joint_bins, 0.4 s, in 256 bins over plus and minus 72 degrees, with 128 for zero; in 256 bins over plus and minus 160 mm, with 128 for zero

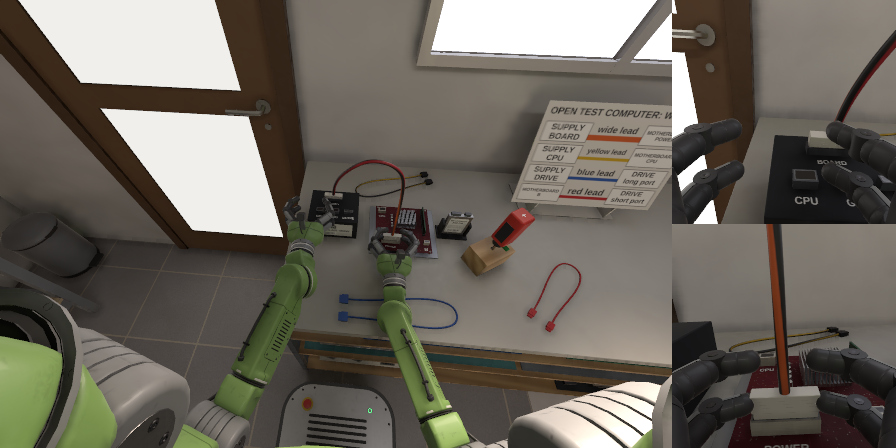R joints -19 -10 -7 99 62 24 18, 569 -120 916, 100 -1 -1, -1 -100 -2, 31, tips 18 -23 130, 18 23 130, -18 32 132, -18 -31 131. L joints -16 -28 33 89 114 23 -34, 597 122 982, 99 1 -10, 1 -100 2, 62, tips 18 39 140, 18 -40 140, -18 -40 140, -18 39 140. Torso joints 750. Base. Camera 103 7 1587, 58 5 -81, 9 -100 0

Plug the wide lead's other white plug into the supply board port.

128 127 128 129 127 128 128 62 128 128 128 128 128 128 128 128 128 128 128 128 128 128 128 128 128 128 128 126 128 128 128 128 128 128 128 128 128 128 128 128 128 128 128 128
